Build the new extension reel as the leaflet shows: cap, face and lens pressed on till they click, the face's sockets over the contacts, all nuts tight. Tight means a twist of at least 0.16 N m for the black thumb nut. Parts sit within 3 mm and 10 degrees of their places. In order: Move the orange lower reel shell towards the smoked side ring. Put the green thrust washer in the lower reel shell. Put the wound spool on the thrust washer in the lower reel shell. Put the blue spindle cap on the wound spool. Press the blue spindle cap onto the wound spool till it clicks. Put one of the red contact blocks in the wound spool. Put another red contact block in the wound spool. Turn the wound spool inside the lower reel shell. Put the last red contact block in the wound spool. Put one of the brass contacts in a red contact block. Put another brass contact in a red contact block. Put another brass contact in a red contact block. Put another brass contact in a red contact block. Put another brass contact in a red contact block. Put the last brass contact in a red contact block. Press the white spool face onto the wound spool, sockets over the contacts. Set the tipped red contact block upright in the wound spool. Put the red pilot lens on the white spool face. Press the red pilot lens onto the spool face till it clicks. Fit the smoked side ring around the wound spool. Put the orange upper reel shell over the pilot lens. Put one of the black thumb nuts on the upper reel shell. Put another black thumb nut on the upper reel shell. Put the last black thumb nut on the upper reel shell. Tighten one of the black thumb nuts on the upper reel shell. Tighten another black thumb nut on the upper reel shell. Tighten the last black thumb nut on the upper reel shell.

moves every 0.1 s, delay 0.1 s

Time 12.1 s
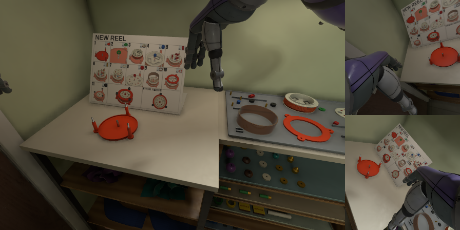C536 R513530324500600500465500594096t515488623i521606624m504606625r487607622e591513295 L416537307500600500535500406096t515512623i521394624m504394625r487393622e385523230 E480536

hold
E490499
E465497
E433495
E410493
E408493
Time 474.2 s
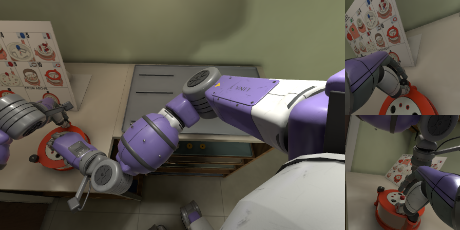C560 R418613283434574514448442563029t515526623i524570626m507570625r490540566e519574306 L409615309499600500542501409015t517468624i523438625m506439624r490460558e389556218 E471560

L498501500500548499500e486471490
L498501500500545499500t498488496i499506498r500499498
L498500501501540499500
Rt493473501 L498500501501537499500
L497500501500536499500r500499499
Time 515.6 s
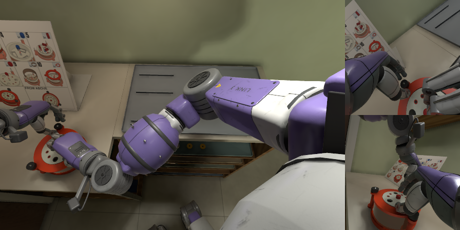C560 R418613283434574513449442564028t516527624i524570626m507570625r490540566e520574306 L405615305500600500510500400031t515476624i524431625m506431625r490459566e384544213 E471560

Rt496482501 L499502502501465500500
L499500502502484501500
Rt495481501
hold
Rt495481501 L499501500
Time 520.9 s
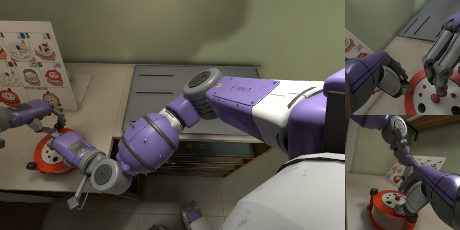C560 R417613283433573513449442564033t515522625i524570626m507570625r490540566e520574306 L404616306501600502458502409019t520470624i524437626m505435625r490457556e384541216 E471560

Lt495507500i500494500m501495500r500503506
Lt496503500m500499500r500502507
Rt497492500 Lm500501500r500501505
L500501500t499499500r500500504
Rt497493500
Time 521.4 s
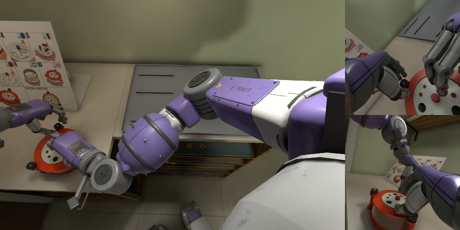C560 R418613283433573513449442564032t515523624i524570626m507570625r490540566e520574306 L404616306501600502458502409030t515476624i524431626m506431625r490460565e384541215 E471560

L500501500
Rt497493501
hold
Rt497494501
L500499500
L500494500
L499489499501500500500
Rt497494501 L498485497503499499500
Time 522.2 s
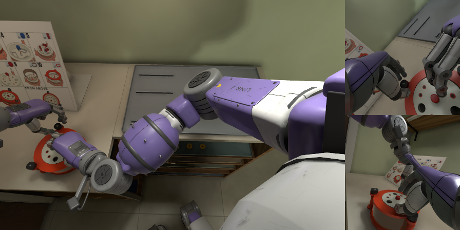C560 R418613283433573513449442564031t515524624i524570626m507570625r490540566e520574306 L405613305501600502458502409029t515475624i524431626m506431625r490460566e383541214 E471560

L498487491507498497500
L497493484514495494500
L496500478518494492500
L496502478520494491500
L496504481518494493500
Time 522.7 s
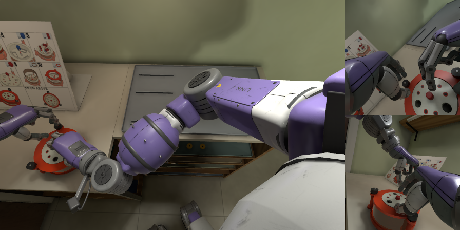C560 R418613283433573513449442564031t515524624i524570626m507570625r490540566e520574306 L404610298510596526466528410029t515475624i524431626m506431625r490460566e383542197 E471560

L496511488510496496500
L497516494
L499514499
L500510500
hold
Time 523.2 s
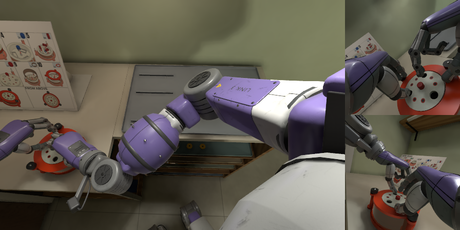C560 R418613283433573513449442564031t515524624i524570626m507570625r490540566e520574306 L403615295512593535470537412029t515475624i524431626m506431625r490460566e385548191 E471560

L500503500500499500500
hold
hold
hold
L499500499
L499499498
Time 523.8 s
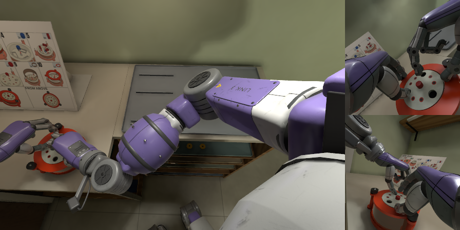C560 R418613283433573513449442564031t515524624i524570626m507570625r490540566e520574306 L403615295512593535471537412029t515475624i524431626m506431625r490460566e385548191 E471560

L499499498
L499500498
L499500499
Rt497493500 L499498500
L500495501
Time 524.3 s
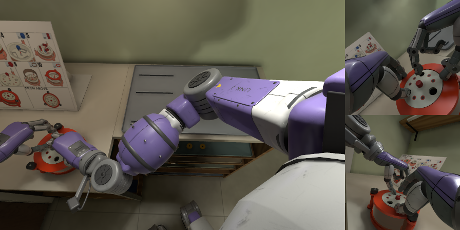C560 R418613283433573513449442564031t515524624i524570626m507570625r490540566e520574306 L402615294512593535471537412028t515475624i524431626m506431625r490460566e385547190 E471560

Rt497492501 L500492500
L500486500
L499483500
L500487501
hold
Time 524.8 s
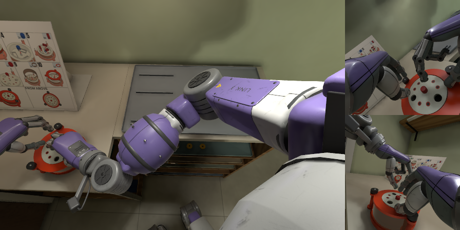C560 R417613283433573513449442564031t515524624i524570626m507570625r490540566e520574306 L402609294512593535471537412028t515475624i524431626m506431625r490460566e384543189 E471560

hold
hold
L499491500
L499480500
R499500500 L499468497e497479492
R499494500 L499462494499500500500
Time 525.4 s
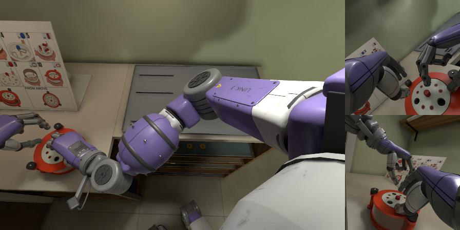C560 R418613283433573513449442564031t515524624i524570626m507570625r490540566e520574306 L402603294512593535471537412028t515475624i524431626m506431625r490460566e383538188 E471560

R500483500t497493500 L497458488496498501500
R502471501e501488510 L495457480491496502500
R509458504500500500500t501504500e505480517 L493457472485493503500
R516452508t502506500e511476522 L492459468481490504500
R526451514t502506500e522475524 L490458466480489504500
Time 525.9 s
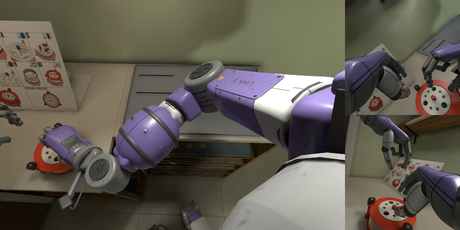C560 R420600284434574513449442564036t513519625i524570626m507570625r490540566e522567312 L400582284506597522476523406028t515475624i524431626m506431625r490460566e385527177 E471560

R531457517e529475523 L491460467480489504500
R522473513e522484515 L494474478487493503500
L498490491494498501500
hold
hold
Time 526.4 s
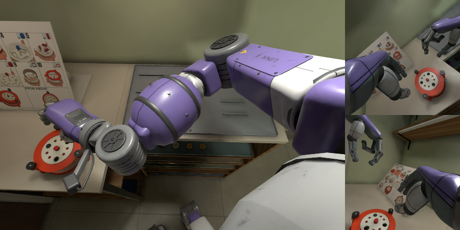C560 R430585289434574513449442564031t514524625i524570626m507570625r490540566e530560318 L396569272500600500488500401028t515475624i524431626m506431625r490460566e386524174 E471560

R500500500
hold
L501500501
L501500501
L501500501
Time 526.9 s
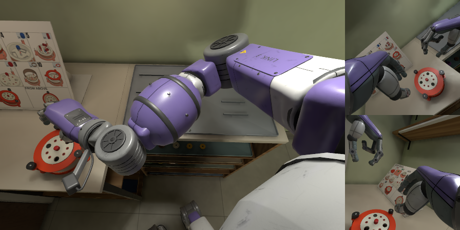C560 R430585289434574513449442564031t514524625i524570626m507570625r490540566e530560318 L397569272500600500488500401028t515475624i524431626m506431625r490460566e386524174 E471560

hold
hold
hold
hold
hold
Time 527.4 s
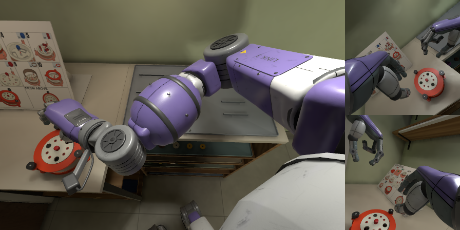C560 R430585289434574513449442564031t514524625i524570626m507570625r490540566e530560318 L397569272500600500487500401028t515475624i524431626m506431625r490460566e386524175 E471560

hold
hold
hold
hold
hold
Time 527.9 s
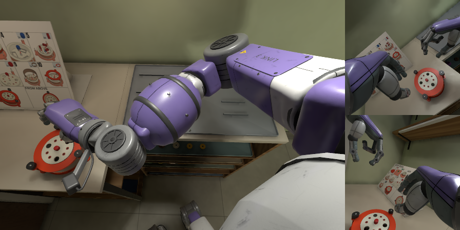C560 R430585289434574513449442564031t514524625i524570626m507570625r490540566e530560318 L397569272500600500487500401028t515475624i524431626m506431625r490460566e386524175 E471560

done
